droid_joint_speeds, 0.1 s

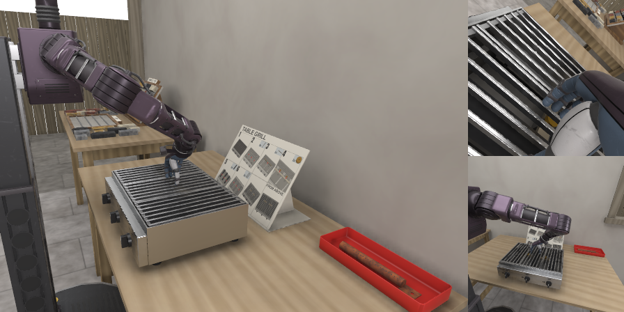R joints 47 75 -82 99 118 -52 -89, 341 -277 132, -2 1 -100, -2 100 1, 61, tips 12 3 104, 17 76 105, 3 78 105, -11 75 102, -23 75 91. Torso joints 811. Base. Camera 2 -1234 537, 49 82 -31, 86 -51 3

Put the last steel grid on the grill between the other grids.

[0.05, 0.45, 0.20, -0.01, 0.34, -0.42, -0.35, 0.17, -0.007, -0.055, 0.009, 0.000, 0.056, 0.008, 0.000, 0.042, 0.009, 0.001, 0.073, 0.012, -0.001, 0.039, -0.020, 0.000, 0.000, 0.000, 0.00]
